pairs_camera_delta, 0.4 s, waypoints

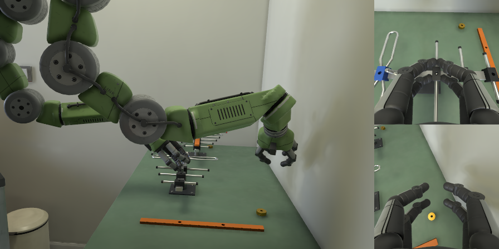R 267 96 902, 25 57 79, 92 11 -37, 26, tips 18 -21 147, 18 21 147, -18 21 146, -18 -21 147. L -15 129 1014, 69 71 10, -7 21 -98, 0, tips 18 6 146, 18 -7 146, -18 -15 146, -18 15 146. Base. Camera 444, 4 -98 -20

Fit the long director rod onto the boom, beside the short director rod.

R: position x=+0 y=+0 z=+0 rotation rx=+0.3 ry=+0.3 rz=+0.1 grip=-1 thumb thumb_x=+0 thumb_y=+0 thumb_z=+0 index index_x=+0 index_y=+0 index_z=+0 middle middle_x=+0 middle_y=-1 middle_z=+0 ring ring_x=+0 ring_y=+1 ring_z=+0 | L: position x=+0 y=+0 z=+0 grip=+19 thumb thumb_x=+0 thumb_y=+13 thumb_z=+1 index index_x=+0 index_y=-13 index_z=+1 middle middle_x=+0 middle_y=-4 middle_z=+0 ring ring_x=+0 ring_y=+4 ring_z=+0 | base forward=+0 left=+0 turn_left=+0.0
